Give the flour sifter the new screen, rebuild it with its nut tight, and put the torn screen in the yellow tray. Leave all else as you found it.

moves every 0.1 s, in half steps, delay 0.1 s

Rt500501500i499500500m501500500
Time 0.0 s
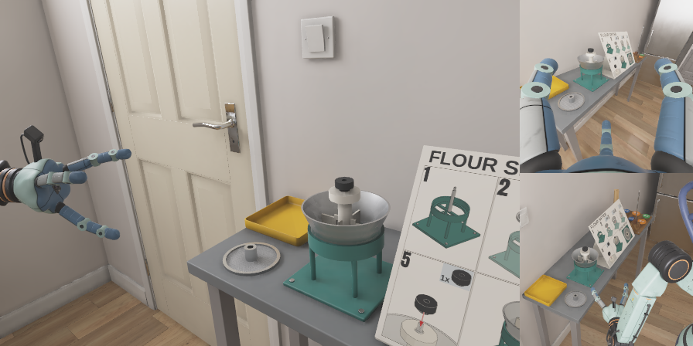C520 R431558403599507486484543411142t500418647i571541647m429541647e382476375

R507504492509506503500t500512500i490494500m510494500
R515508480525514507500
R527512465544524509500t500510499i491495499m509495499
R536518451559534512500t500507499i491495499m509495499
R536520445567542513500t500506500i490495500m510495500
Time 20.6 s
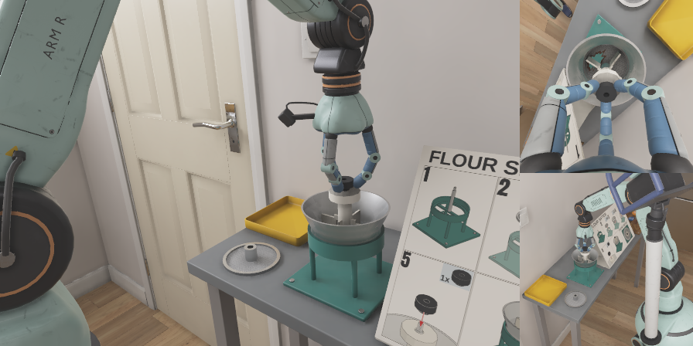C520 R530566410500600500544500590025t500479646i518511646m482510646e469460365

R500500500498392499500
R500500500498390499500
R499500502500390500500
R499500502500390500500
R500500500500390500500
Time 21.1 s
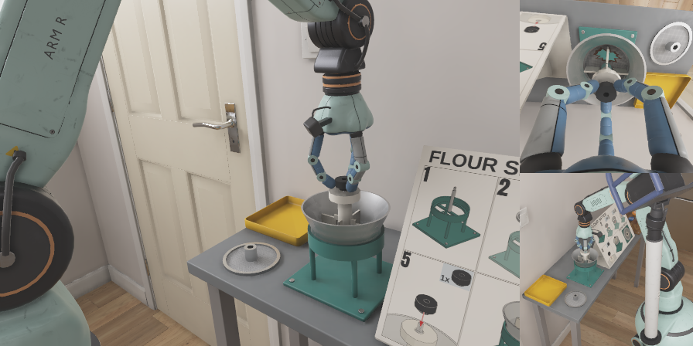C520 R530566410500600500445500584025t500479646i518510646m482510646e469460365

R500500500500390500500
R499500502501390498500
R499500502501392498500
R500500500500392500500
R500502500498398499500
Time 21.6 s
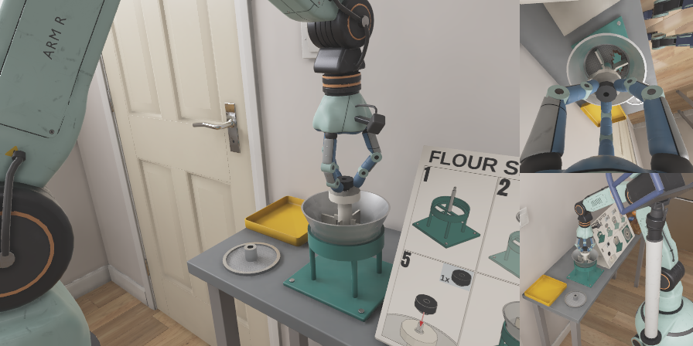C520 R530566410500600500400500495025t500479646i519510646m483510646e469460365

R499502502500436500500
R499500502500476500500
hold
Rt500508497i489494496m511495495
Rt500506497i491495496m509496496
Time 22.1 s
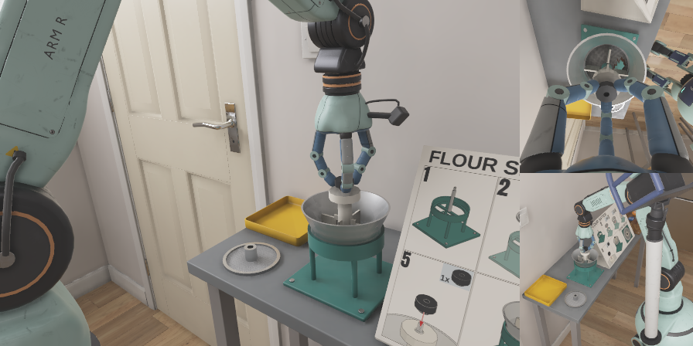C520 R530566410500600500410500457026t500479646i519510646m483510646e469460365

R500500500500504500500t500502499i497498499m503499499
Rt500499500i501500500m499500500
R500500500500506500500t500497500i502502500m497501500
R500500500500516500500t500497500i502502500m497502500
R500500500500552500500m498501500
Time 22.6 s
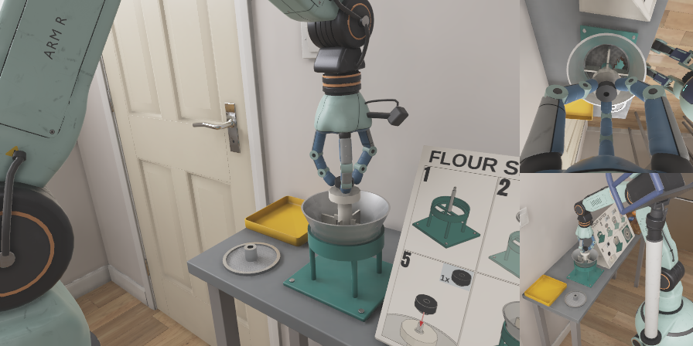C520 R530566410500600500407500463031t500476646i521512646m480511646e469460365

R500500500500590500500m498501500
R500500500500606500500t500499500m498501500
R500500500500608500500t500499500i501500500
R500500500502608501500
R500500500502608501500t500499500i501501500
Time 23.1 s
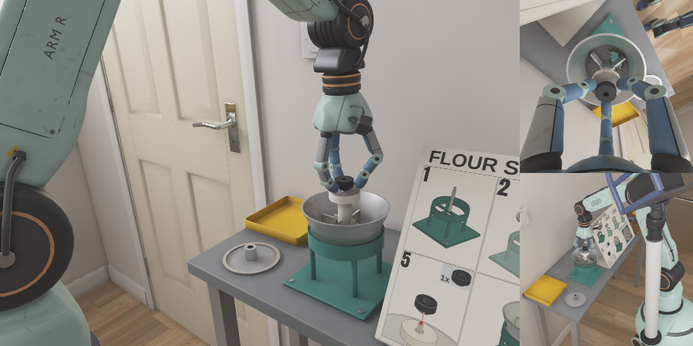C520 R530566410500600500416500555035t500474646i522513647m478513646e469460365

R501500498500610500500
R500500500500610500500
R500500500500608500500
R500500500499608502500
R500500500501610503500
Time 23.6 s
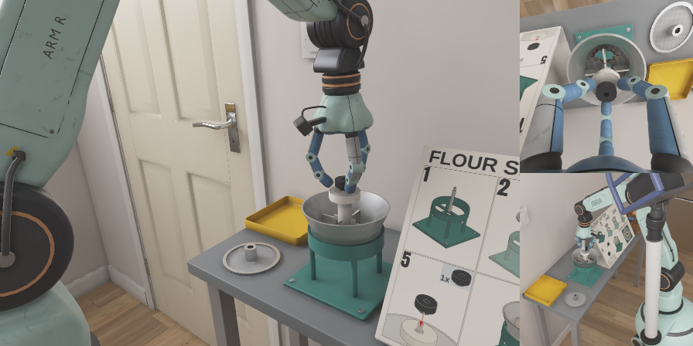C520 R530565410500600500505500600036t500474646i523513647m478513646e469460365

R502500501502610501500
R500500500500610500500
R500500500500608500500
R500500500500608500500
R500500500500608500500
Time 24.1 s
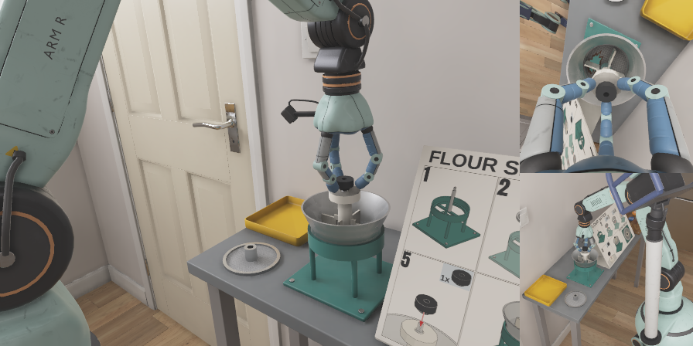C520 R530565410500600500589500546036t500474646i523514647m478513646e469460365

R500500500502610501500
R500500500502610501500
R500500500500610500500
R500500500500608500500
R500500500500610500500
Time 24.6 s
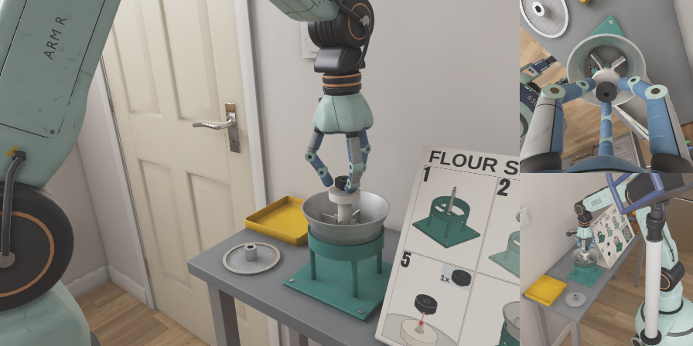C520 R530565410500600500585500447036t500474646i523514647m478513646e469460365

R500500500500610500500
R500500500500610500500
R500500500502610501500
R500500500502610501500
R500500500500610500500
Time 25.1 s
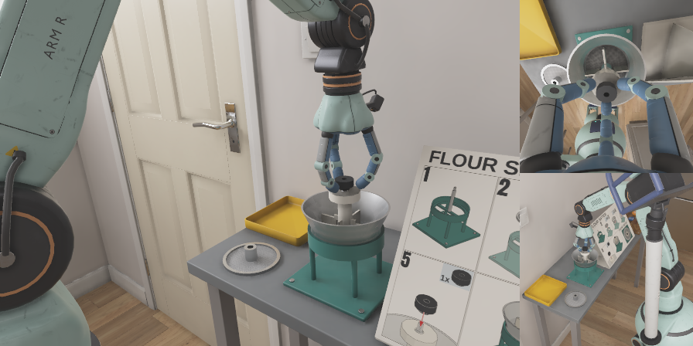C520 R530565410500600501496500400036t500474646i523514647m478513646e469460365

R500500500500610500500
R500500500500602500500
R500500500500564500500
R500500500500520500500
hold
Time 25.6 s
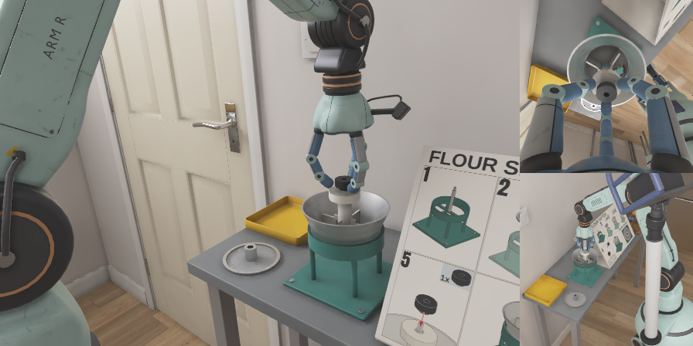C520 R530565410500600500433500426036t500474646i523514647m478513646e469460365

hold
R500500500500498500500t500504500i496497500m504498500
R500500500500496500500
R500500500500494500500i496497500
Rt500504500i496498500m500500501
R500500500500496500500i495498500
